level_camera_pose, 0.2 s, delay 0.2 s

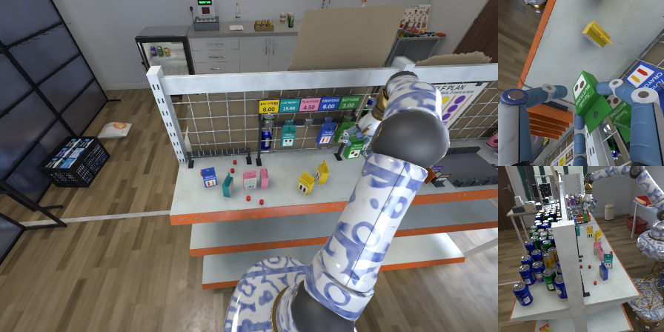R 410 496 562, -1 99 14, -14 -14 98, 52, tips 0 -31 138, 32 15 140, -32 15 140. Base. Camera 682, 0 73 68, 100 0 0
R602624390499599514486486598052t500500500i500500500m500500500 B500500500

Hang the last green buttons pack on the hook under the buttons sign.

R602624392499599515490485598037i493499499m507499499
